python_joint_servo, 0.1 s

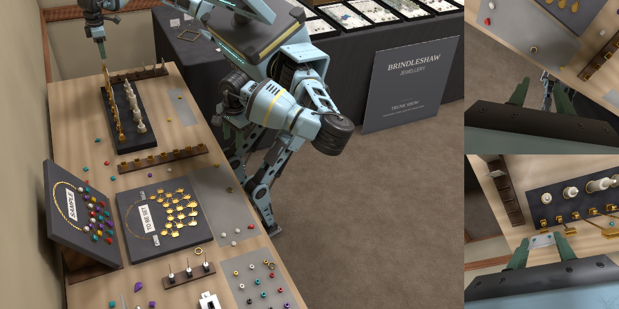R joints 147 56 -113 86 -74 93 38, 538 -399 211, -2 1 -100, 19 98 0, 49. L joints 126 73 -80 135 105 -101 73, 348 308 182, -1 0 -100, 16 -99 0, 48. Torso joints 393. Base. Camera 876 1131 1033, -39 -62 -68, -85 52 2
right.servo_j([2.567, 0.979, -1.976, 1.499, -1.286, 1.629, 0.656])
right.gripper.move(0.049)
left.servo_j([2.194, 1.281, -1.396, 2.356, 1.825, -1.760, 1.267])
left.gripper.move(0.048)
torso.move(0.393)
base.move(0.000, 0.000, 0.000)

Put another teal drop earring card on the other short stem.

right.servo_j([2.539, 0.964, -1.976, 1.484, -1.294, 1.602, 0.656])
right.gripper.move(0.039)
